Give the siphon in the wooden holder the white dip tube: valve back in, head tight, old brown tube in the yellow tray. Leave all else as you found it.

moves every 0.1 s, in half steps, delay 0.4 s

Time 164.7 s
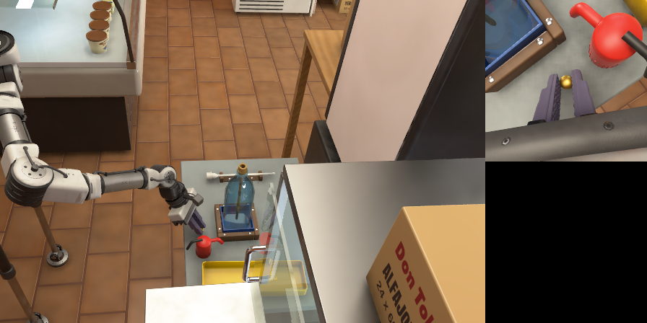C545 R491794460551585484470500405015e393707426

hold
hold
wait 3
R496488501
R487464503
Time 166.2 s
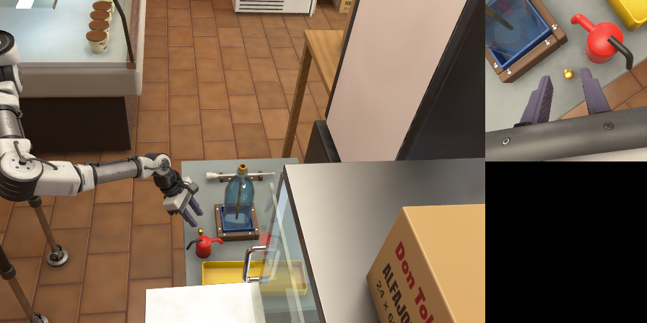C545 R488780461552584484470500405035e389698423

R522370510495494473509
R540374521494494471500
R560394533492494472500
R579422548492494472500
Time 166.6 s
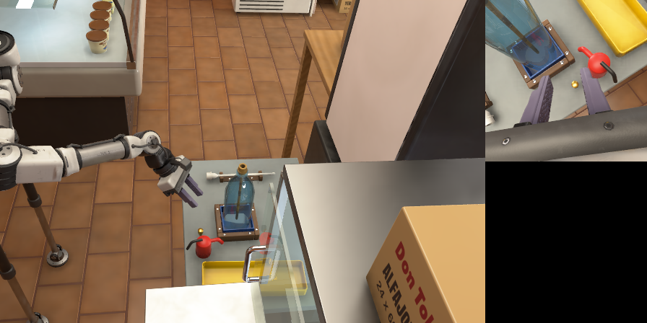C545 R488755461563576483474501404035e381686420

R581454551493494477500
R566478543496496483500
R542494527498498489500
R518500511
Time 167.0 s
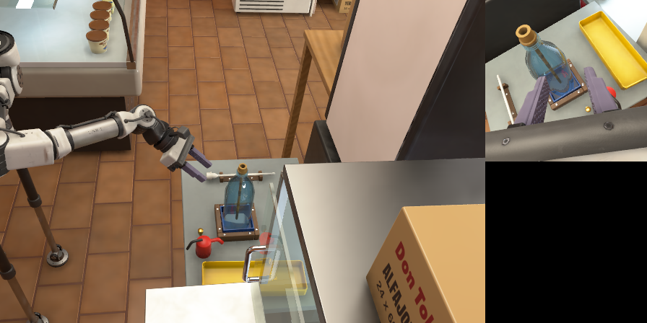C545 R495730465577561483478501402044e381679420

R504500502
hold
hold
R516518497500500500496
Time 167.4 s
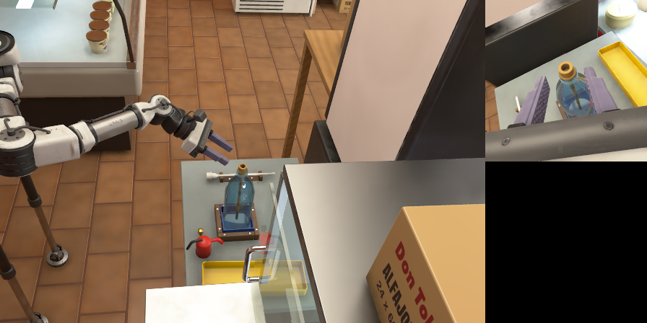C545 R509724474585550484481500402044e393682425

R530534492
R537536491
R536528493
R532522494500500500496
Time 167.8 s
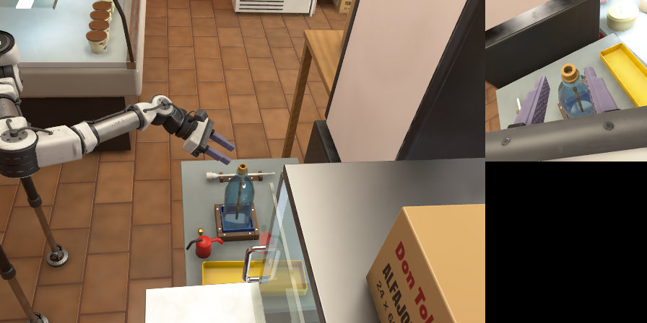C545 R510724474585550484481500402044e393682425

R530518495
R519512497500500500496
hold
R499500498500500500497
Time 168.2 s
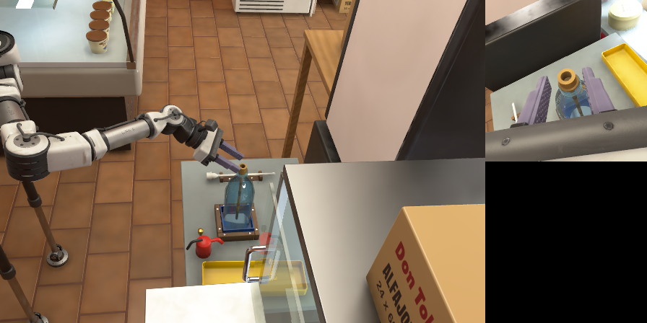C545 R517730472585550484481500402036e397687427

hold
R500500500500500500496
hold
R500500500500500500496
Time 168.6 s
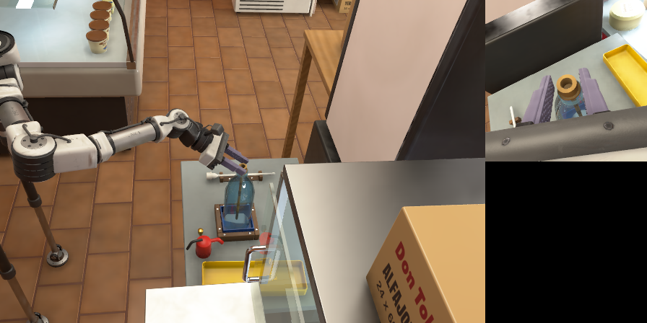C545 R520732472585550484481500402029e399689428

hold
R500500500500500500497
hold
hold
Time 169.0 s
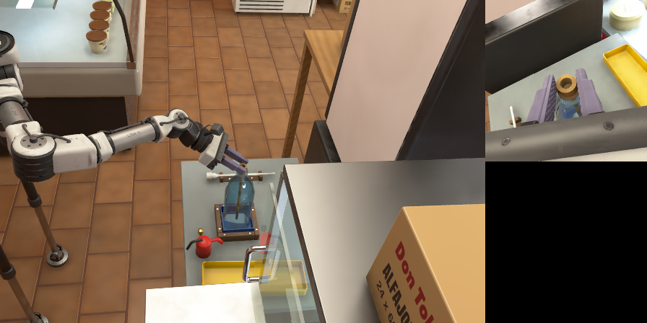C545 R520732472585550484481500402022e399689428

R500496500
R500478500
R500460500
R500448500
R500442500
R502430499
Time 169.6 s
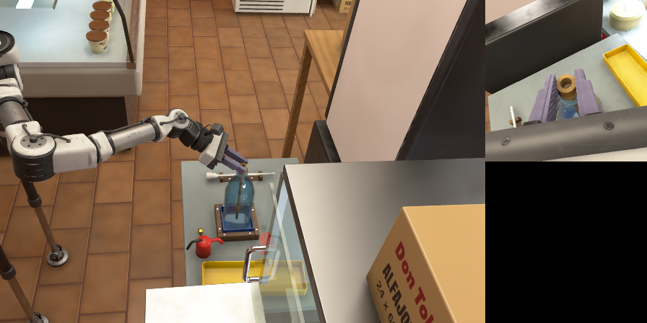C545 R520731472585550484481500402022e399688428

R502414499e492436507
R500396497
R500384500
R500382500
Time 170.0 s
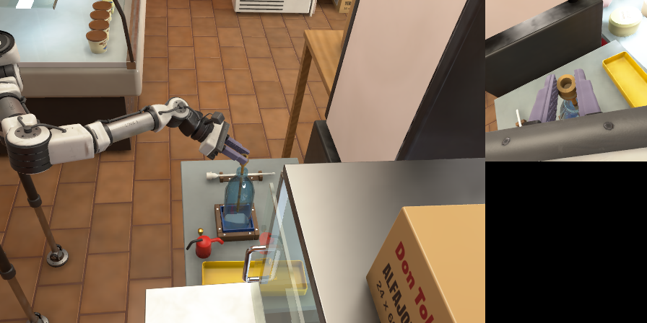C545 R520719472585550484481500402022e398680429

R500382500e494458511
R502382499e498474510
R502388499e505486509
R502406499e511494509
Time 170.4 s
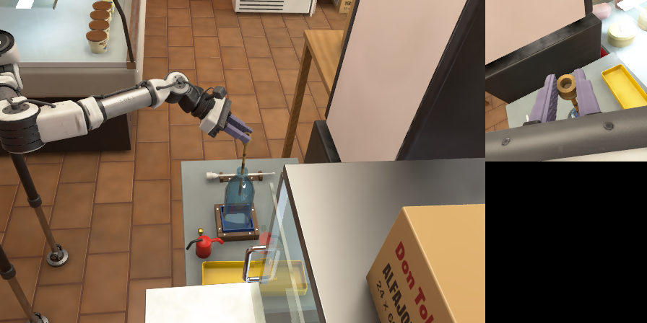C545 R520699472585550484481500402022e396669430

R502432499e509496508
R502464499e505496506
Re501496502
hold
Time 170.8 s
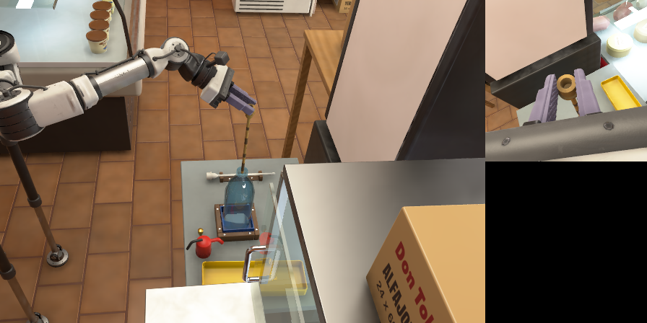C545 R520676472585550484481500402022e396662432

hold
hold
hold
R493510477530518501500
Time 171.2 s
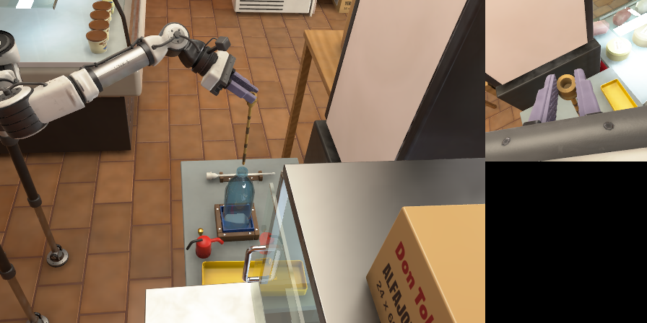C545 R520669472585550484482500402022e397661434

R486520456561536503500
R483526441579548506500
R483526441582550506500e493540482
R483528441582554506500e491536484
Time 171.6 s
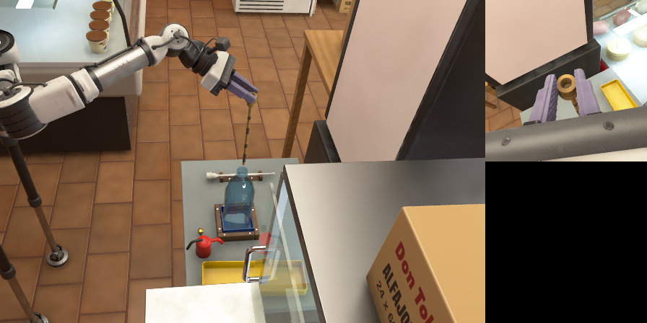C545 R520670470585551484478507403022e397662433

R480528440580558507500e494534487
R480532440577562510500e496532490
R480536440574564510500e494530490
R482544442572564509500
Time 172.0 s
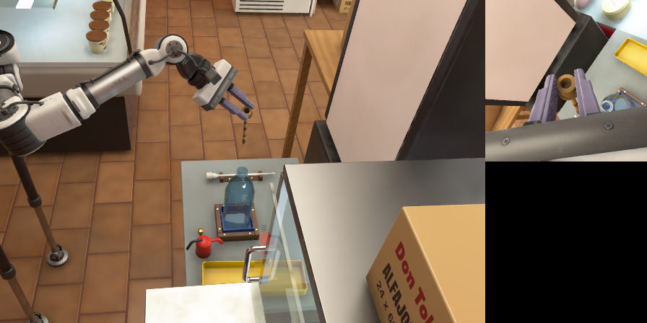C545 R516675458578562488447554435022e395671429

R480552440570566511500
R482564439567568513500
R482574442566570515500e489540491
R481594445563570514500e489550491
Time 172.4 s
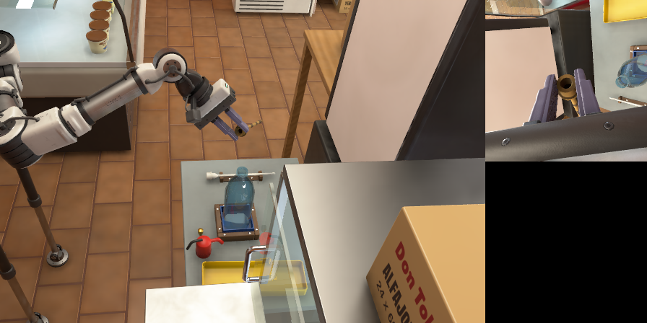C545 R512682446569572492428569499022e394678426

R481608448557568514500e488558489
R485620455547560512500e492566494
R489624462536550511500e486566496
R489630472528538510500e486568499
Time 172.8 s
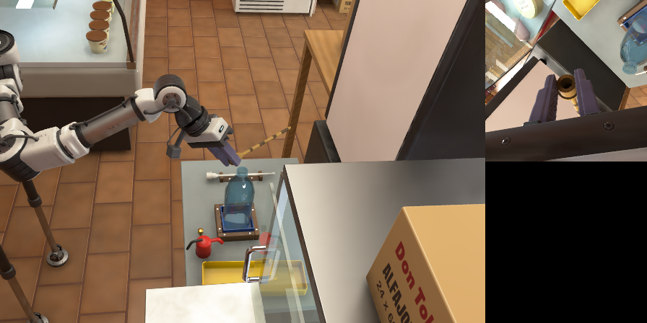C545 R509695435560580496435552556022e393685425

R493630480522530507500e486568502
R494630484517524507500e487570506
R493630485514522504500e488568508
R493630485512520505500e489566512
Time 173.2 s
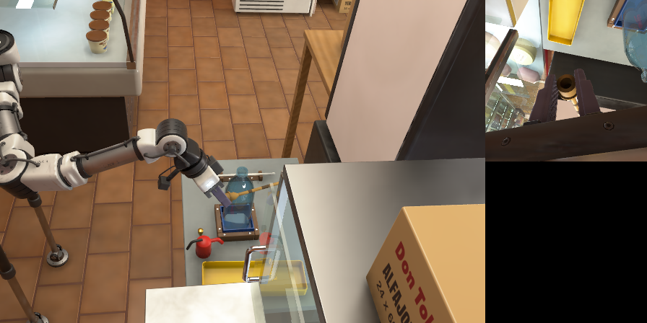C545 R505723426552586500464522591022e390701424

R493630485512520505500e492562515
R495626488512520505500e497556518
R495618488511518504500e497552518
R496594490508514503500
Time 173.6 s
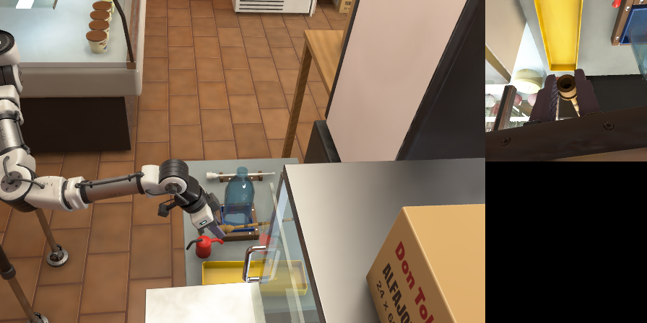C545 R504750422549587501479510597022e387715425

R496568493505510503500
R499534496504506502500
hold
hold
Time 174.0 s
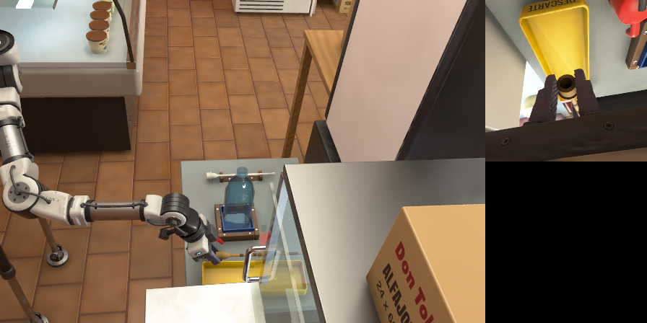C545 R503774420546589502492502600022e387726429

hold
hold
R499520498
R500542497500498500500
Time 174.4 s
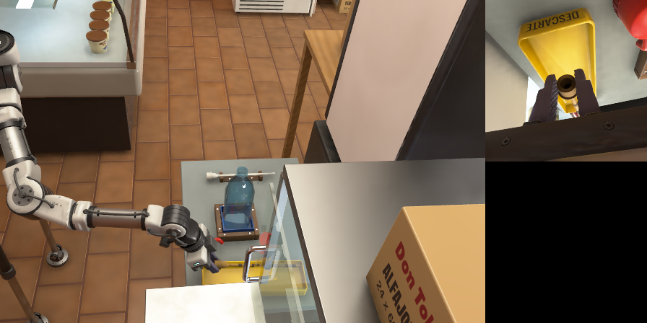C545 R503778419546589503494500600022e387728430

R500560497500496500500
R502560499
R500552500e504514510
R500540500
R499530498
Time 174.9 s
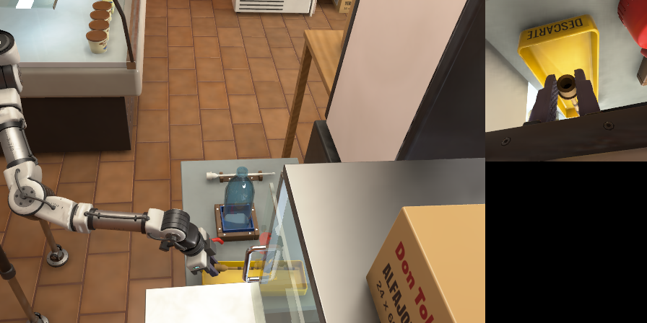C545 R503785419545589504493500600022e388731432

R498524501
R500514500
R500506500
hold
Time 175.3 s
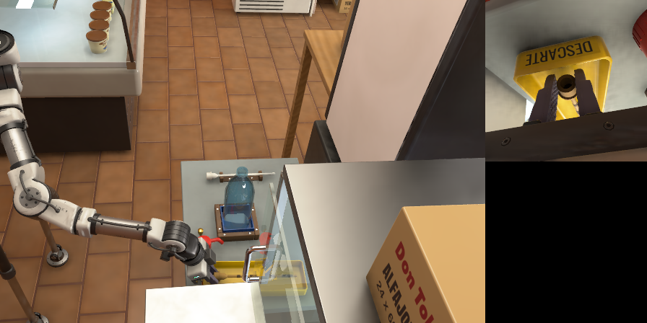C545 R503794419546589504493500600022e388734434

hold
R500500500500500500513
hold
hold
hold
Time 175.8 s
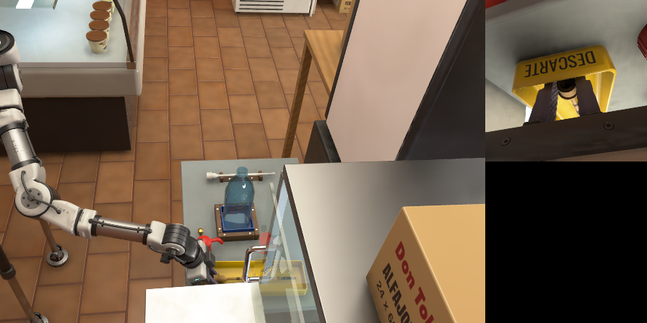C545 R503796419546589504493500600022e389735434

R500496500
R493474498
R486448499
R479428500
R477420510500500500507e469474471
